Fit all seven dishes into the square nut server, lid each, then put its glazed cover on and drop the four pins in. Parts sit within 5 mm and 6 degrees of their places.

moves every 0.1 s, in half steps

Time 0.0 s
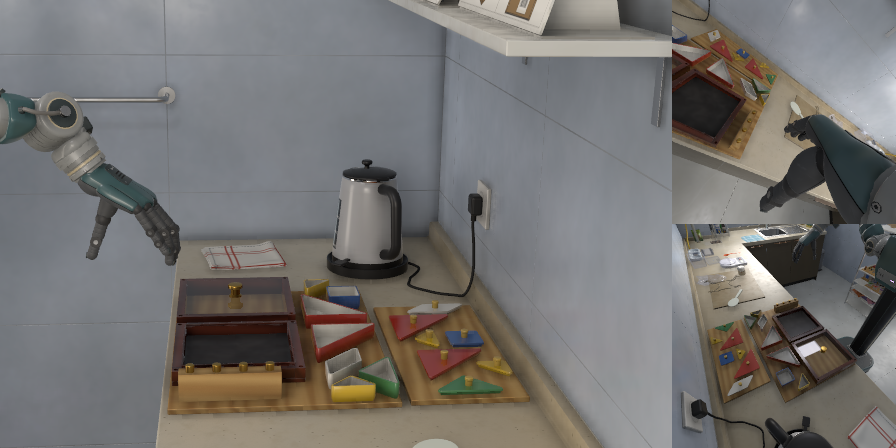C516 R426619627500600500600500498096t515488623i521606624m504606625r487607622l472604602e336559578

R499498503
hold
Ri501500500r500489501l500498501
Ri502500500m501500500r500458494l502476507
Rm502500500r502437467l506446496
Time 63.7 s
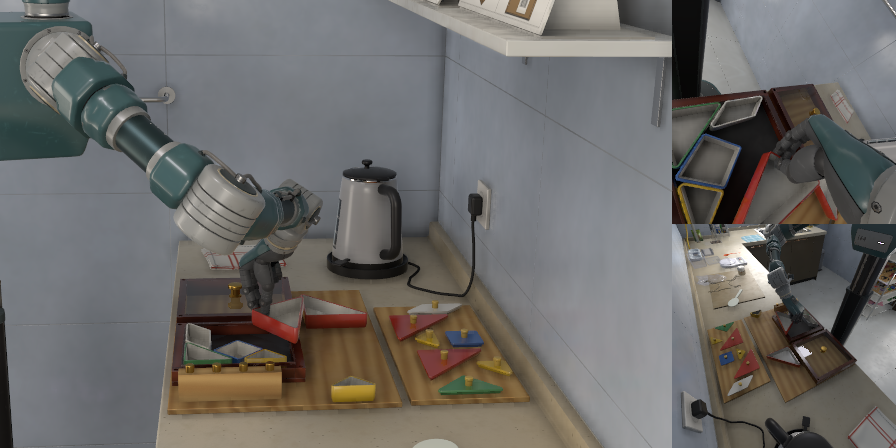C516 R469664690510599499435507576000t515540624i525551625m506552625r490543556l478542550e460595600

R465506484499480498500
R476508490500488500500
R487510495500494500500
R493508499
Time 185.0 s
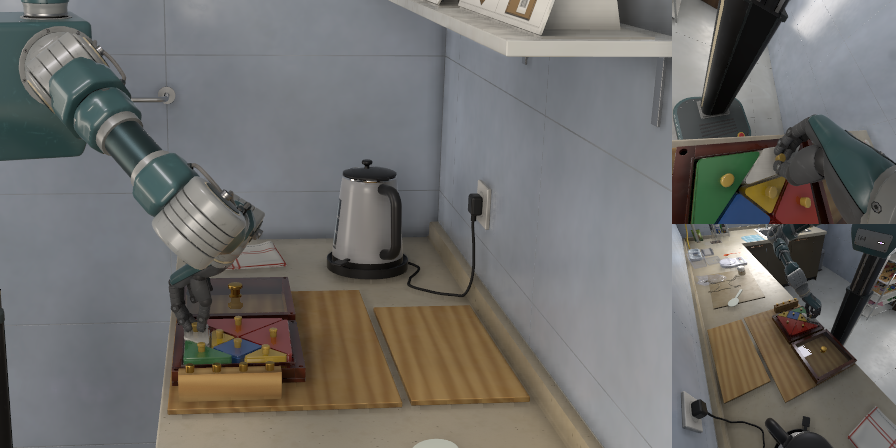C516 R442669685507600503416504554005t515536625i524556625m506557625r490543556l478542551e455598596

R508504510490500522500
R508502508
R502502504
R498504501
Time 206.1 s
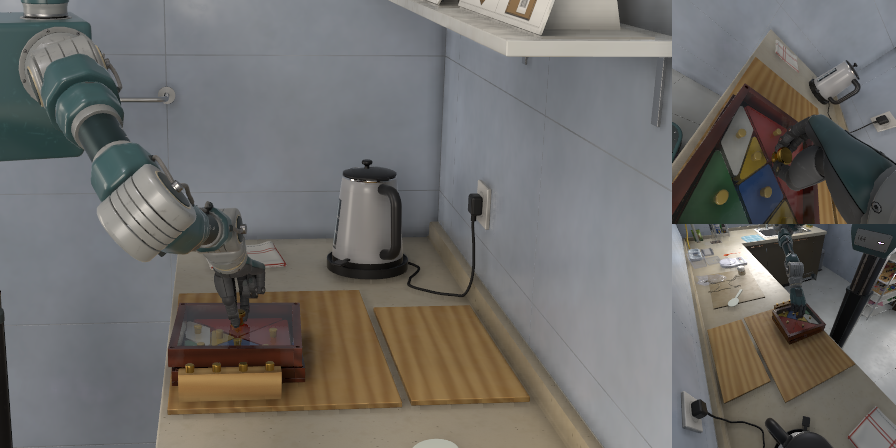C516 R460665682512599506511493599010t515535623i524561625m506560625r490543556l478542551e440591580

hold
hold
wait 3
R496500502
R496494502t500521492
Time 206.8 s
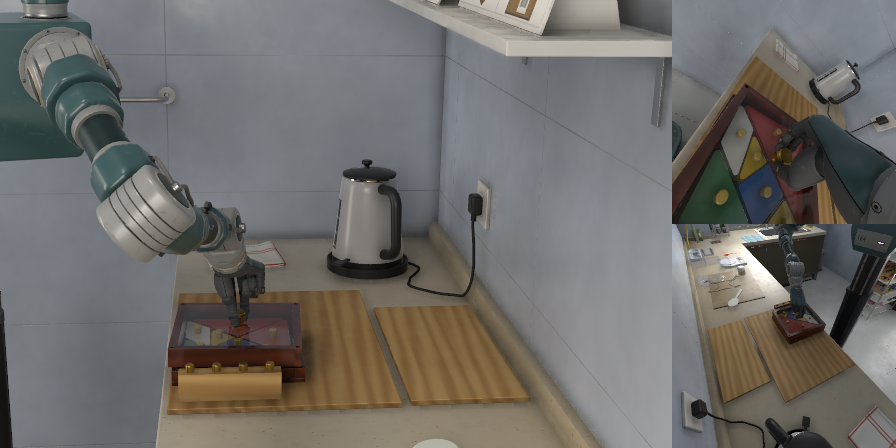C516 R460665682512599505511493599010t515535623i524560625m506560625r490543556l478542551e440591580

R493490503497496497500
R491488504495492493500
R493490503498492494500
hold
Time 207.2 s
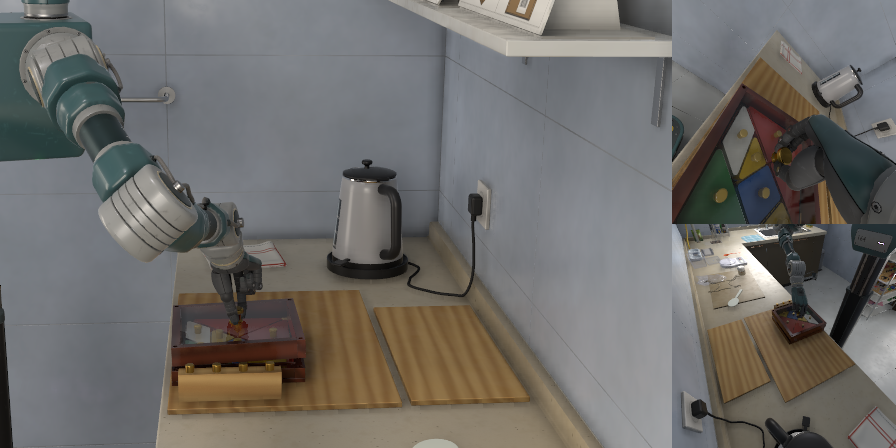C516 R459663683515599504507495600010t514535623i524560625m506560625r490543556l478542551e440591580

hold
hold
hold
R497494503500502500500
R497492503500504500500
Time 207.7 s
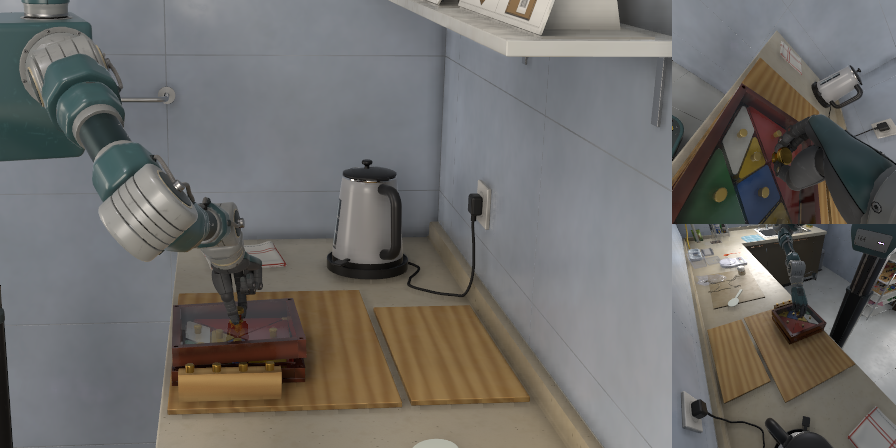C516 R459663683515599504507495600010t514535623i524560625m506560625r490543556l478542551e440591580

R497492503501504502500
R498492501501504502500
hold
hold
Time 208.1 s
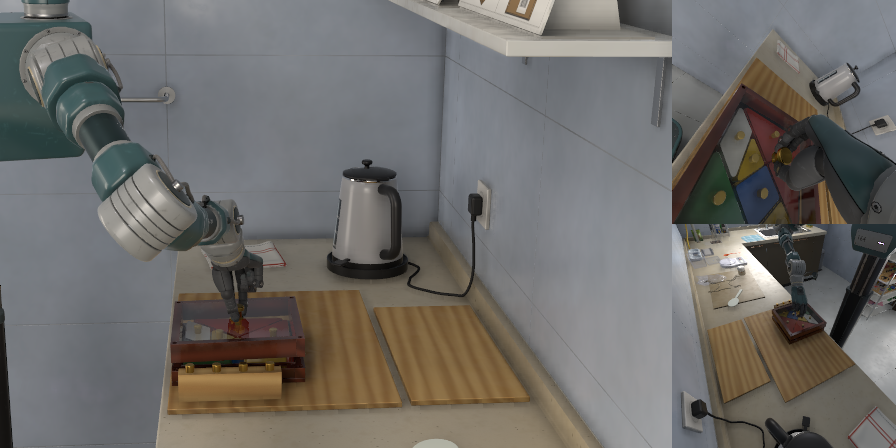C516 R460662683514599504510495599010t514535623i524560625m506560625r490543556l478542551e440591580

hold
hold
hold
R496502502499502498500
R496508502
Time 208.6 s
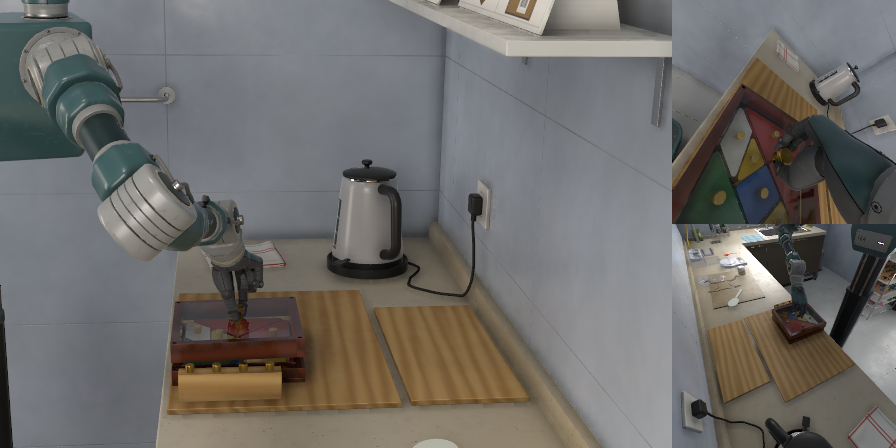C516 R460663683514599504510495599010t514535623i524560625m506560625r490543556l478542551e440591580

R496510502500502500500
R498506501
R499502498
R503500497
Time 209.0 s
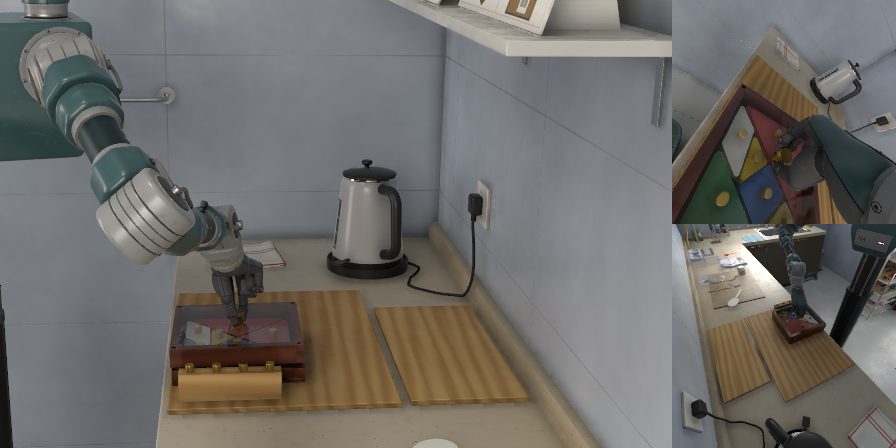C516 R460665683514599504511495599010t514535623i524560625m506560625r490543556l478542551e439592580

R503502497503500501500
R501502497
R499504498503500503500
R498506501
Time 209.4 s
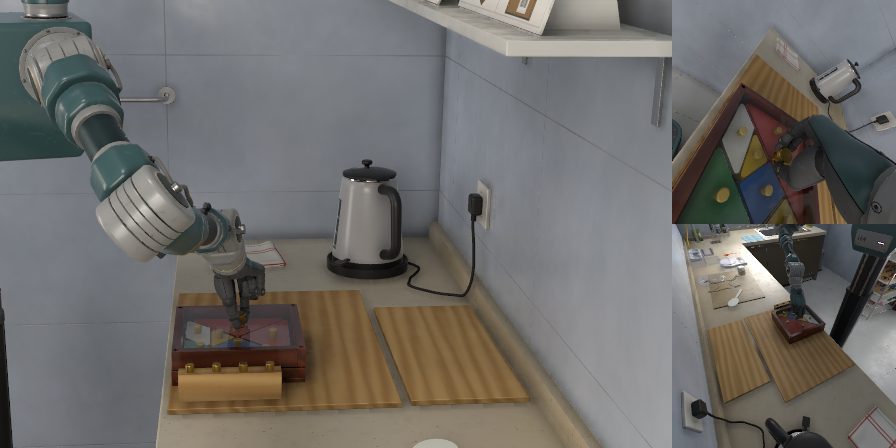C516 R460666682513599505511493599010t514535623i524560625m506560625r490543556l478542551e440591580

hold
hold
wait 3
R498496501
Rt501521492i498489496m500487493
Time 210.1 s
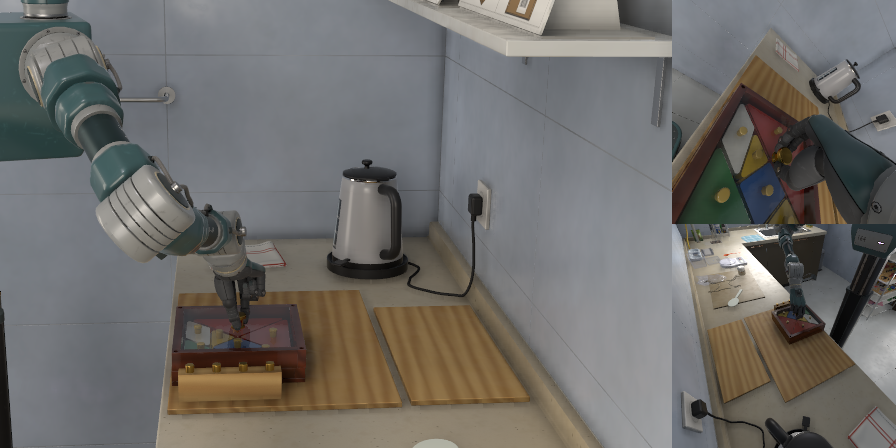C516 R460666682512599506511493599010t514535623i524560625m506560625r490543556l478542551e440591580

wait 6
R496500502t500515495i498492498m499490496
Rt500504499i499498499m500497499
Rt500499500i500501500m500501500
Rt500498500i500501500m500501500
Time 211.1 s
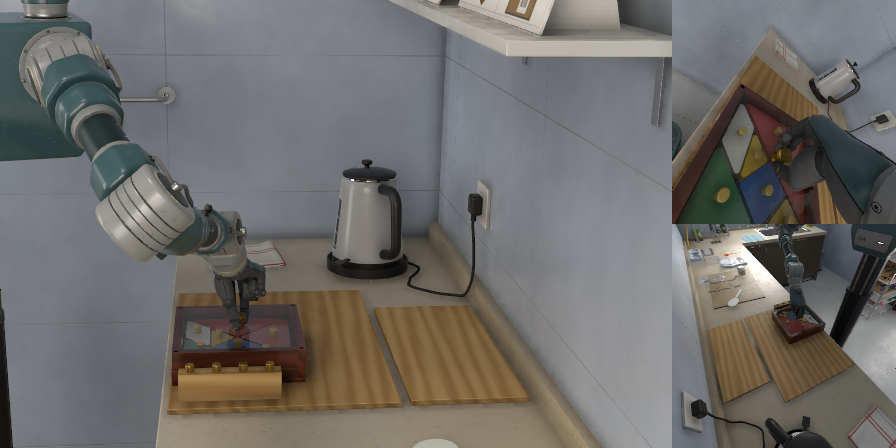C516 R460666682512599506511493599013t514534623i525561625m507562626r490543556l478542551e440591580

Rt500498500i500501500m500502499
Rt500497500i500502499m500502499
Rt500493501i500507500m500507500r500499502l500499501
Rt501485501i499512500m500513500r500498503l500498504
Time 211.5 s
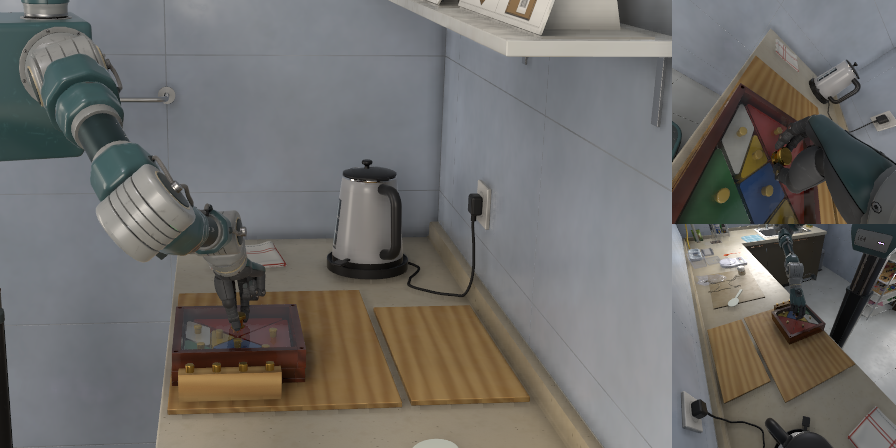C516 R460665682512599506511493599019t514531623i525564625m507565625r490543557l478542551e440591580

Rt501483501i499510501r501497504l501497504
Rt502484501m500505500r500499506l501499505
Rt501488501i499501500
Rt501491501i499500500m500499500r500500504l500500503
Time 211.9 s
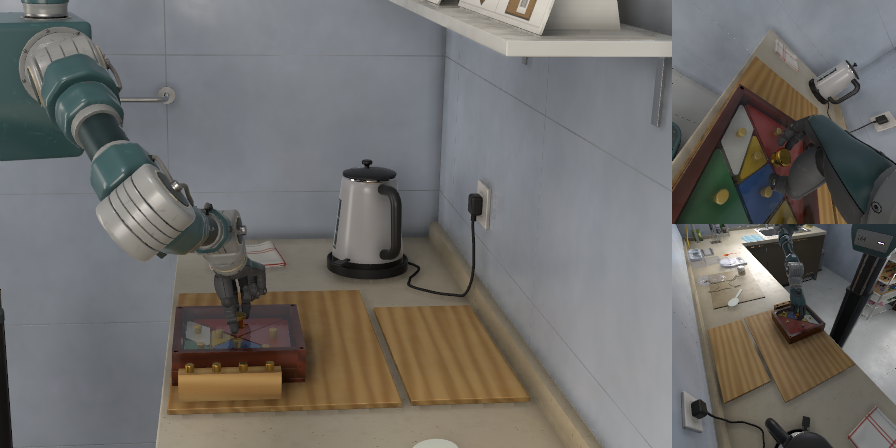C516 R460665682512599506511493599044t515516624i524574625m507575625r490541564l478539557e440591580

Rr500500502
Rt501495501r500500502l500500502
Rt501497501r500500501
Rt501498500l501500501
Rt501499500
R499502498
R497492499t501500500e499486498
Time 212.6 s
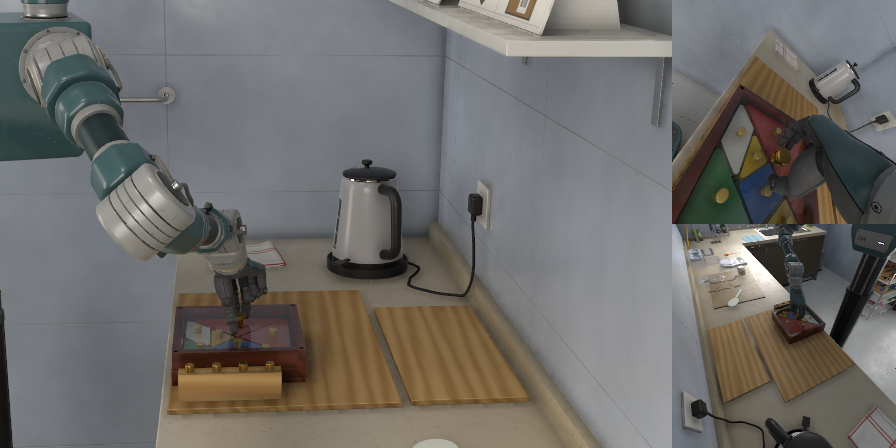C516 R460665682512599506511493599044t515515624i524574625m507575625r490540566l479539560e440591580

R497476499e499470498
R498456501t500503500e499456498
R496446502t499504500e500448496
R496450502e501450497
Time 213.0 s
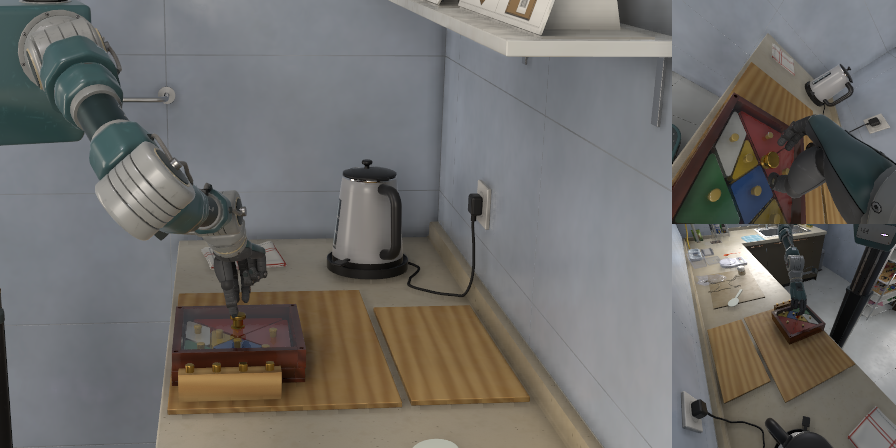C516 R460656682512599506511493599042t515518624i524574625m507575625r490540566l479539560e440583579

R498458501e499454498
R498458501t500501500e499454498
R498458501e499456498
R498468501e500462500
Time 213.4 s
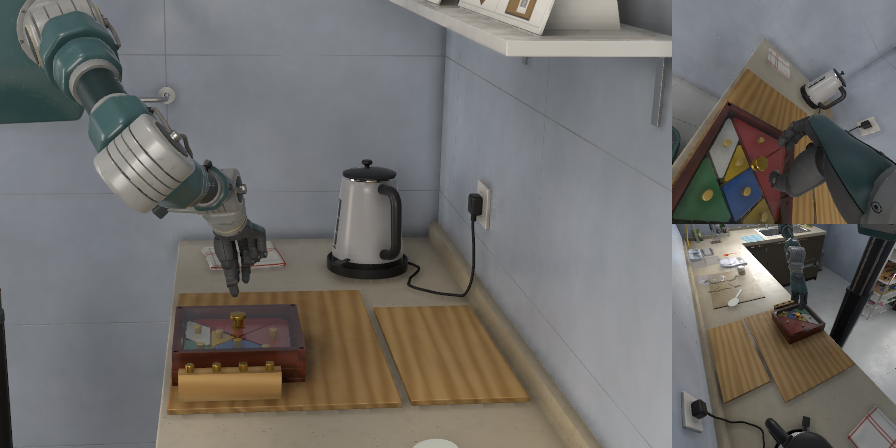C516 R460648682512599506511493599041t515519624i524574625m507575625r490540566l479539560e440575579

Re499476503
hold
hold
hold
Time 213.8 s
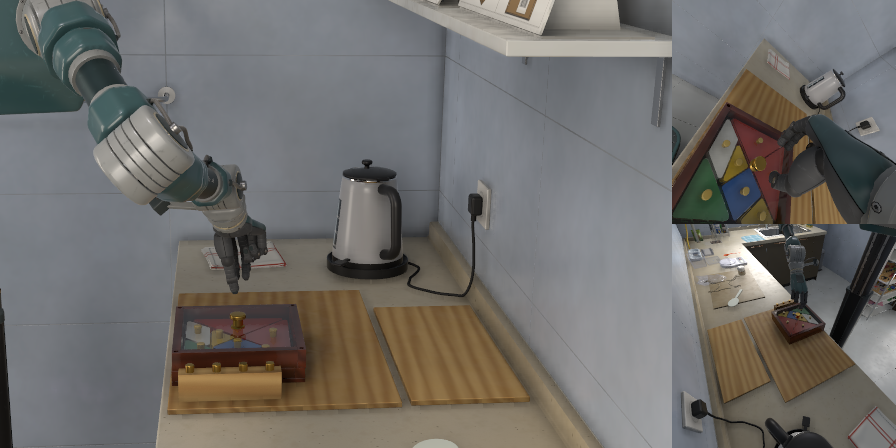C516 R460647682512599506511493599041t515519624i524574625m507575625r490540566l479539560e440572580

hold
R500498485498512501500
R502500462497526503500t500503500i500497500m500498500
R504512438498540505500t500505500i500495500m500495500
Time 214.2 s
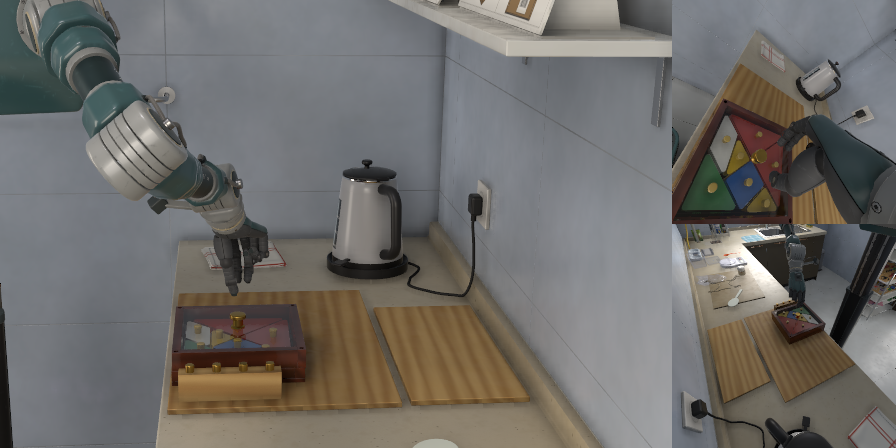C516 R461647677511599503523494597038t515520624i524572625m507573625r490540566l479539560e438570578

R506524422499550507500t500505500i500495500
R509534412499558509500t500504500i500496500m500495500
R511538407499562509500t500503500m500499500
R511542407499562509500t501512497i499494498m500495498r500500498l500500498
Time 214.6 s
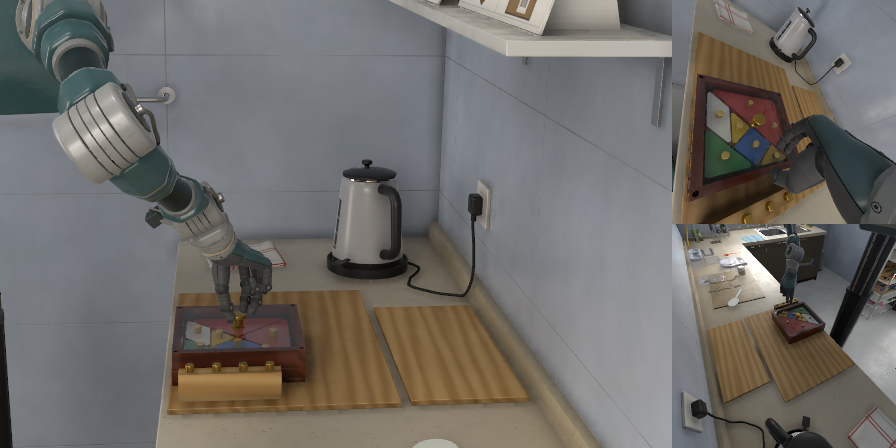C516 R463654658505600500560497580027t515526624i524567625m507569625r490540566l479539560e429564572

R510544411499558509500t500502500i500498500m500499500r500499500l500500499
R509538429500548506500t500508498i500496499m500495499r500500499l500500499
R507532449500534504500t499495501i501503501m500501501r500500501l500500501
R501524471499520503500
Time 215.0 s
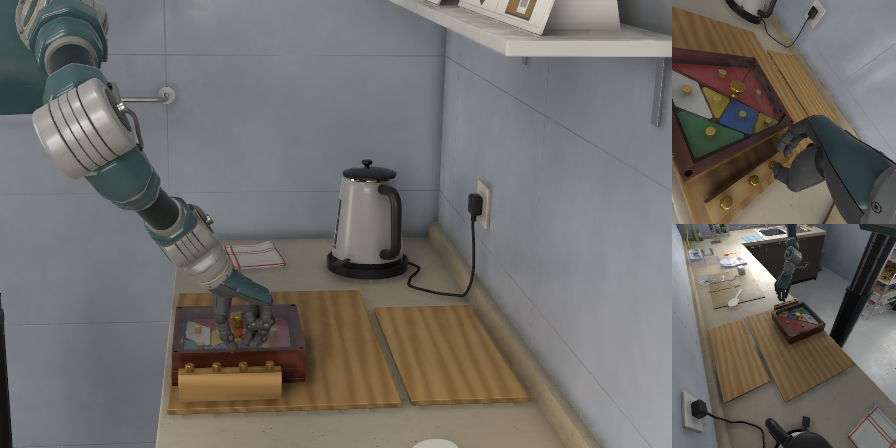C516 R465662644500600500581500559021t515530623i524565625m507566625r490540565l479539559e424562569

R499520487500510500500
R499512498500504500500i500501500
hold
hold
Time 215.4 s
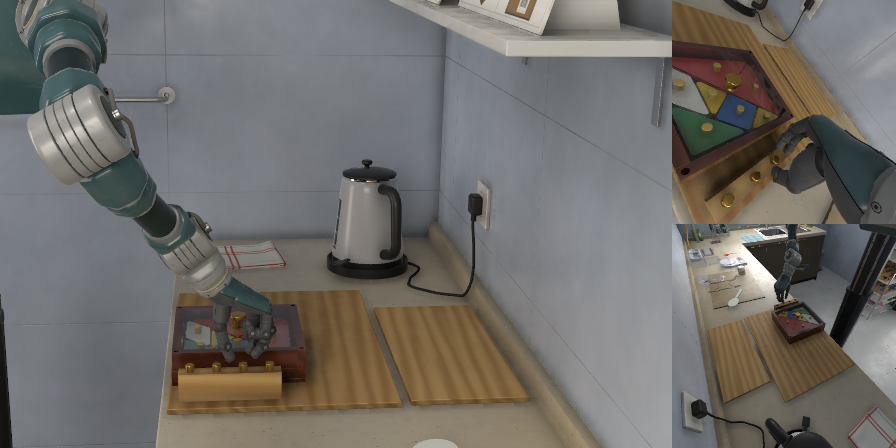C516 R465664643500600500582500557026t515526624i524567625m507567625r490540566l478539559e422564569

hold
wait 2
R501508502
R503518503
R501522502
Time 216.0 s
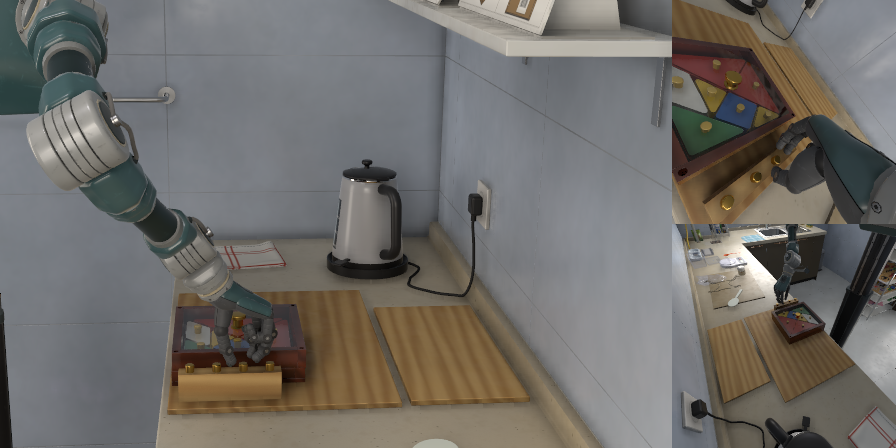C516 R466666644500600500582500557026t515526624i524567625m507567625r490540566l478539559e422566570

R499518503
hold
R499502503
hold
Rt500505500i500496500m500496500
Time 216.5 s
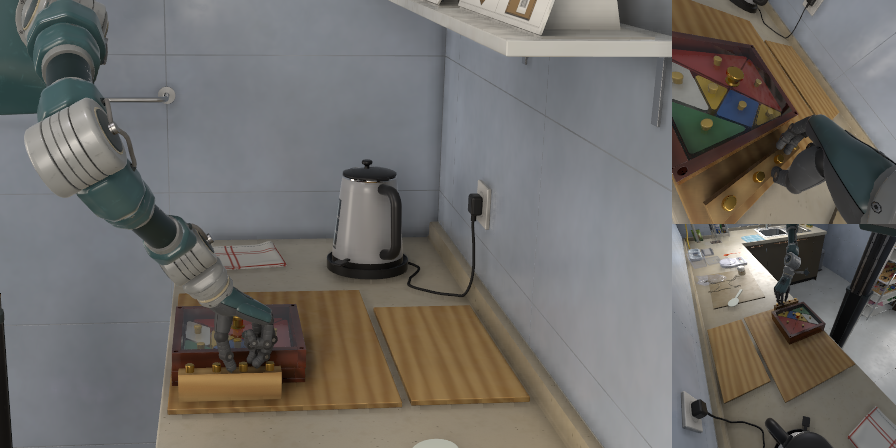C516 R466668644500600499582500557026t515526624i524567625m507567625r490540566l478539559e421568571

hold
Ri500495500m500495500
Rt500504500i500495500m500495500
Ri500495500m500495500
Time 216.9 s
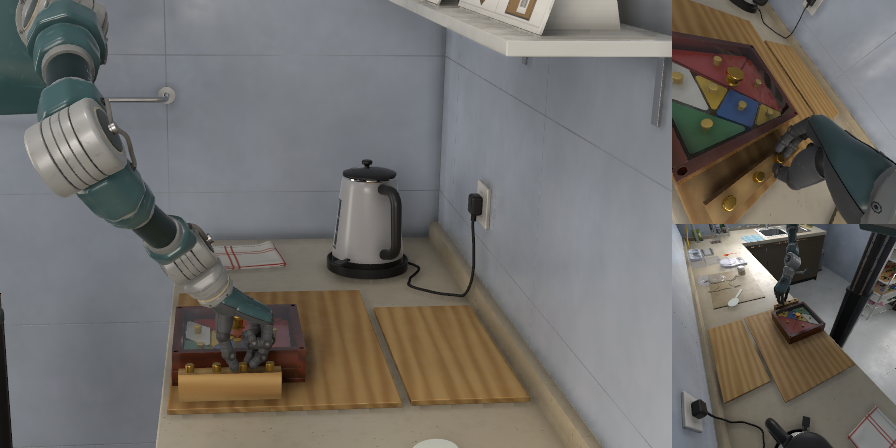C516 R466668644500600500582500557015t515532624i524562625m507561625r490540566l478539559e421568571

Rt500503500i500495500m500495500
Rt500504500i500495500m500495500
Rt500504500i500495500m500498500
Rt500499500i500494500m500501500
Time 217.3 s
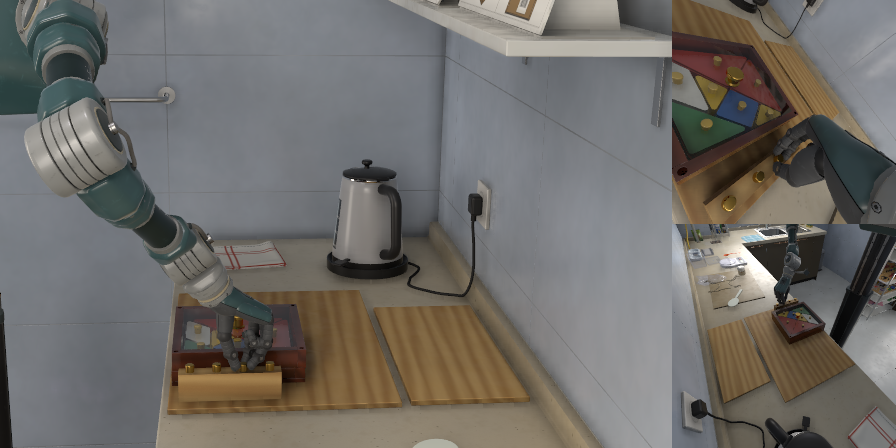C516 R466668644500600500582500557008t515534625i524556626m507557626r490540566l478539559e421568571

Rt501504499i499498499m499497499
Rt501509497i498498498m499495498r500500498l501500498
Rt501510497r500500497
R498492501i499497499r500500497l501500497
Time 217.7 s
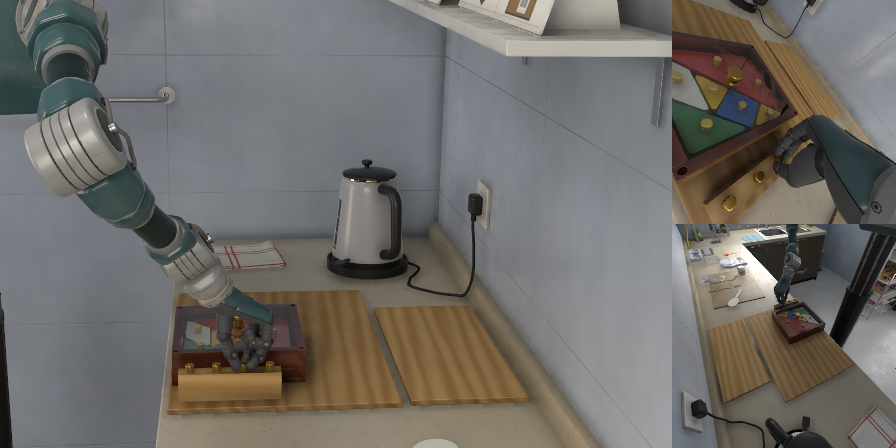C516 R466668644500600500582500557006t515535624i523556625m506557625r490540564l479539557e421568571

R498478501i500496499m500495498r500500497
R498462501r500500497l501500498
R499448503t500508498r500500497l500500498
R499444503
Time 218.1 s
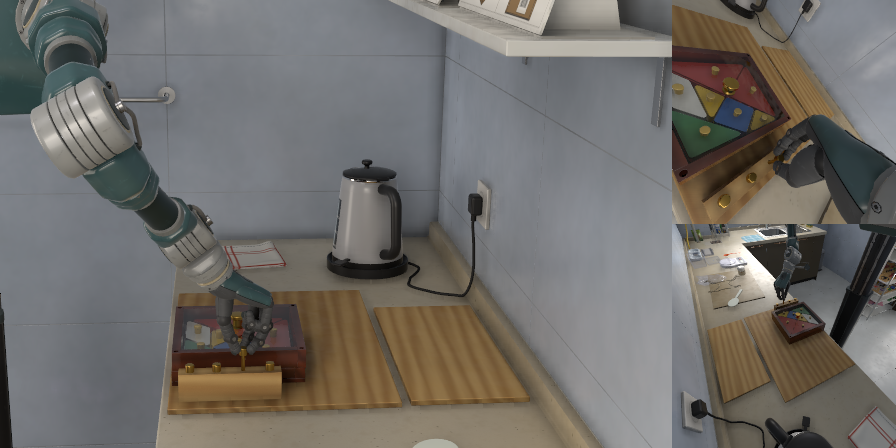C516 R466660644500600500582500557006t515535624i524555625m506557626r490540560l479539555e424561569

R499448503r500501497l500501498
R500462500
hold
Rr499501499l500501499
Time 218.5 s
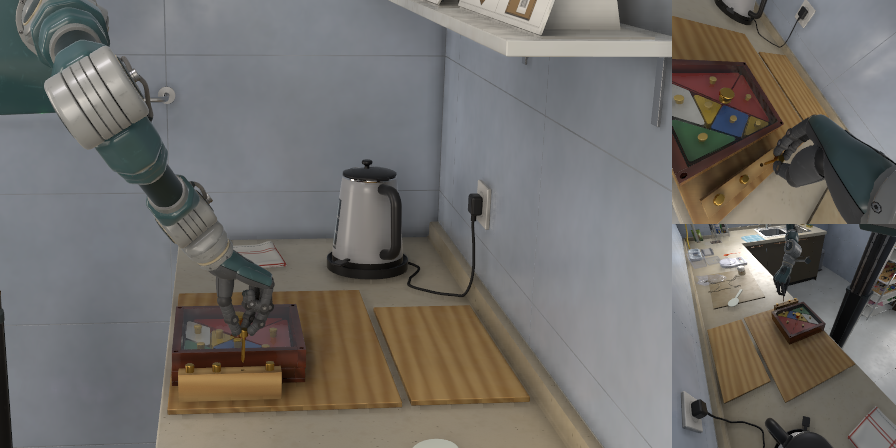C516 R466653643500600499582500557006t515535624i524555625m506557626r490541558l479540553e428552568

hold
hold
R512488512r500501499l500501499
R528478525
R553476543499500498500
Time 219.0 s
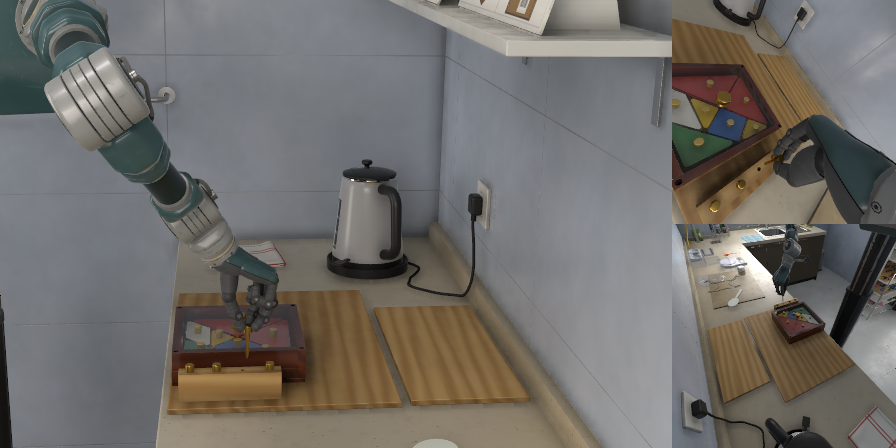C516 R468651645500600500582500557006t515535624i524555625m506557626r490542557l478542551e428553569

R570482553497500497500
R578490561497500497500
R575496560497500497500
R556504546
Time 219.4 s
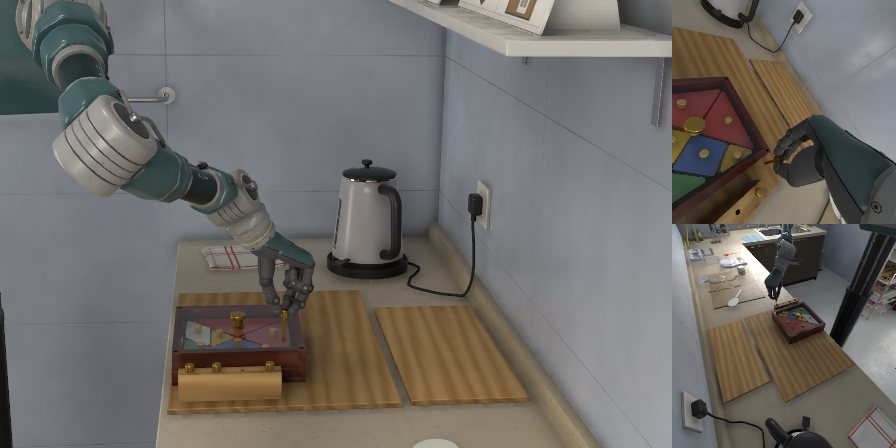C516 R483649656501600497582500557006t515535624i524555625m506557626r490542557l478542551e430570574

R534510529t499509497i499496499r500501499
R512514514499500498500t499510497m500494498
R502510506t500508498i499497499m500495498
R498506501
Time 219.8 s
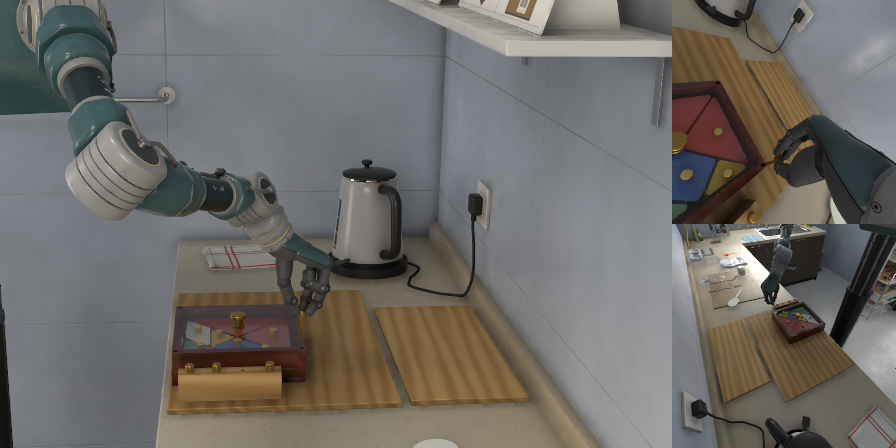C516 R488652660502600497582500557005t514536624i524555625m506557626r490543556l478542551e431577578

hold
hold
hold
hold
R496502502499500498500
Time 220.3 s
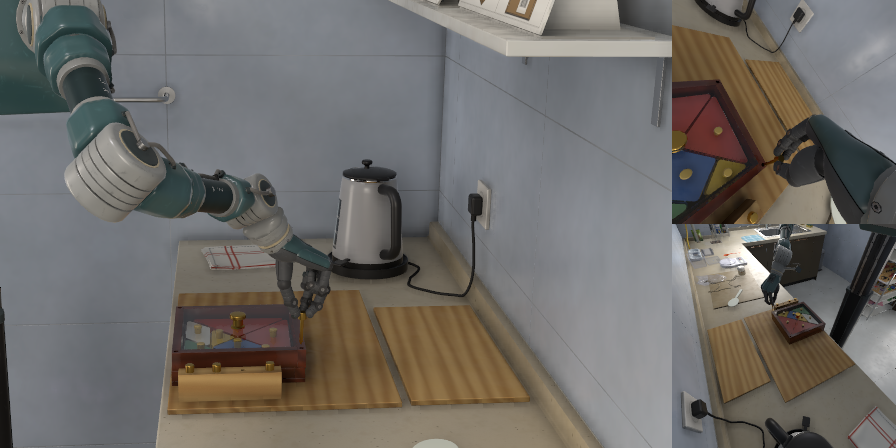C516 R488652660502600497582500557006t514535624i524555625m506557626r490543556l478542551e431577578

R496506500500500496500
R496508500500500496500
R496510502
R497510503
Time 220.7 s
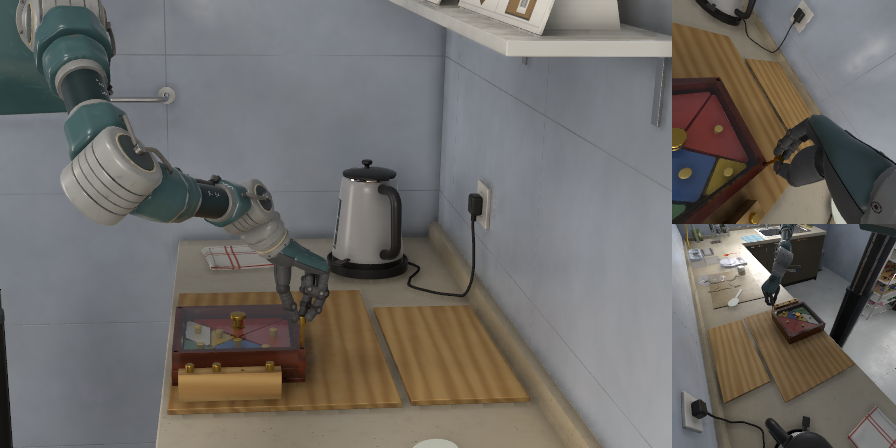C516 R488654660505600497582498557006t514535624i524555625m506557626r490543556l478542551e430578578

R496512502
R498512501
R498512501
R498510501
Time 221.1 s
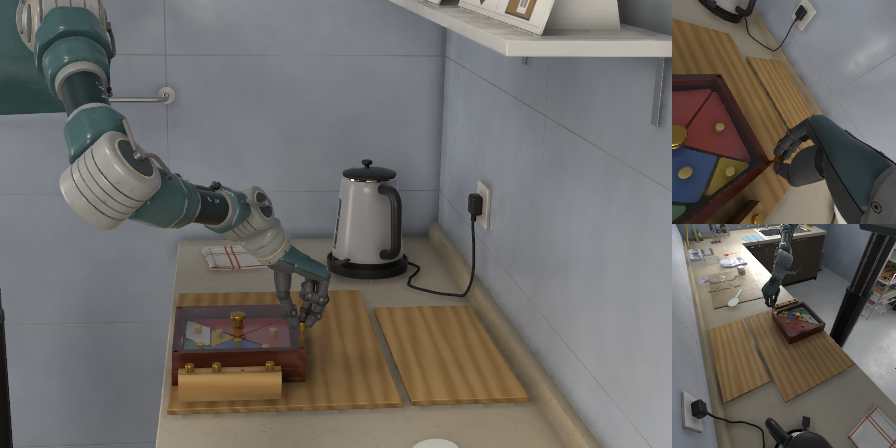C516 R488657660505600497582498557006t514535624i524555625m506557626r490543556l478542551e429580579

R496510502
R496512502
R496512502
R498510501
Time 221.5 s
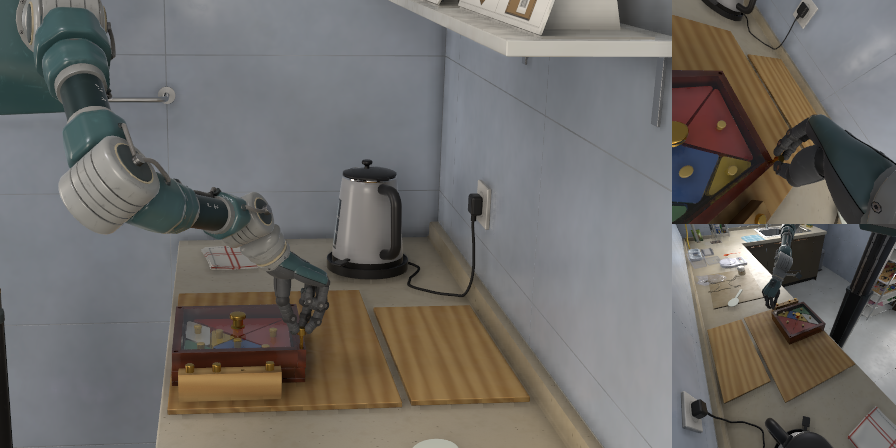C516 R488659660505600497582498557006t514535624i524555625m506557626r490543556l478542551e428582580

R498510501
R498510501
R496512502
R496512502
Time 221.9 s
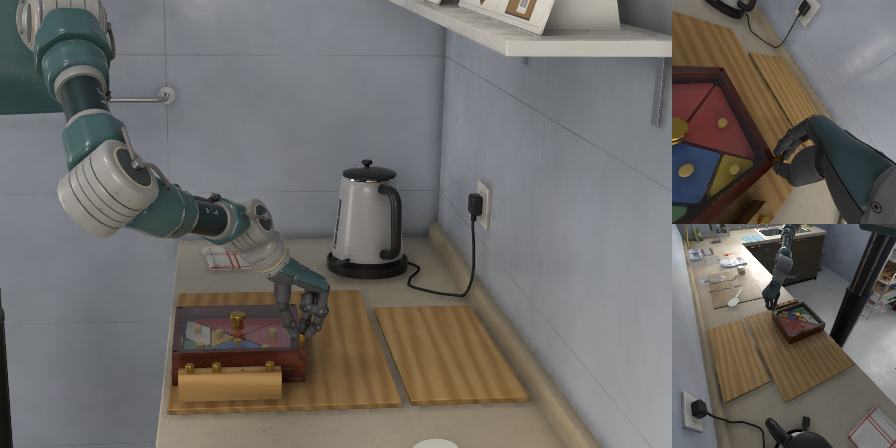C516 R488662660505600497582498557006t514535624i524555625m506557626r490543556l478542551e428583580

R496510502
R498510501
R498510501e503500503
R498512501e503500503
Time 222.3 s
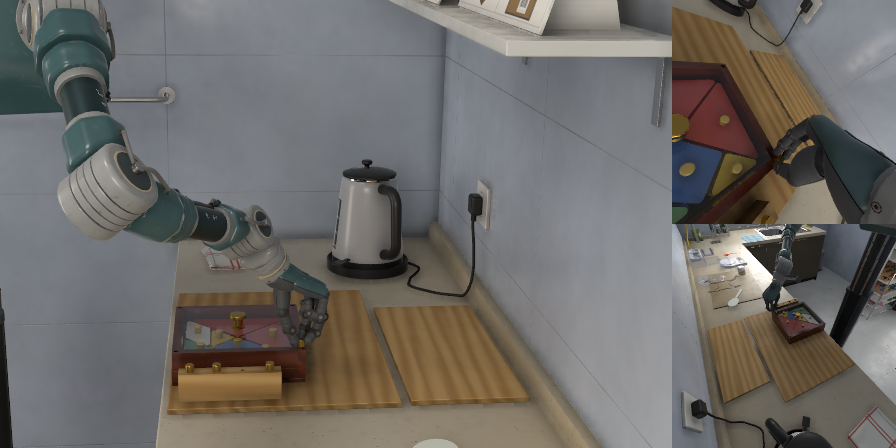C516 R488664660505600497582498557006t514535624i524555625m506557626r490543556l478542551e428584581

hold
R496504502
hold
hold
Rt501507498
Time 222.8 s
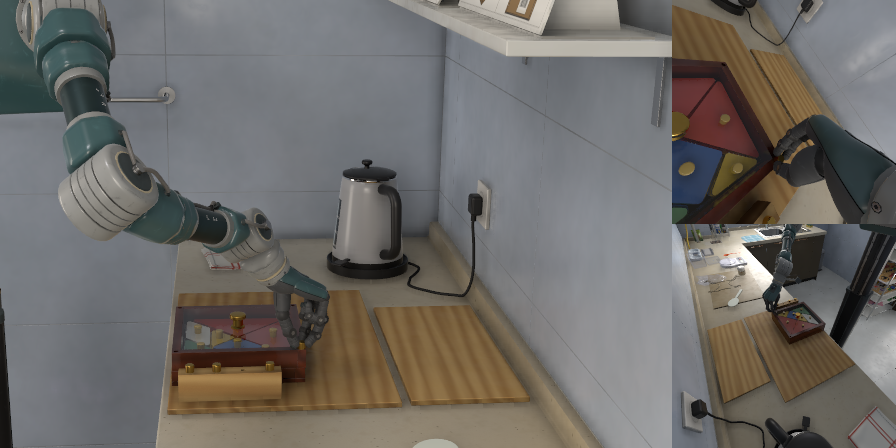C516 R488665660505600497582498557006t514535624i524555625m506557626r490543556l478542551e428585582

Rt500503499i500499500m500497499
Rt500499500i500501500m500501500
Ri500501500
Rt500499500i500502500m500502500
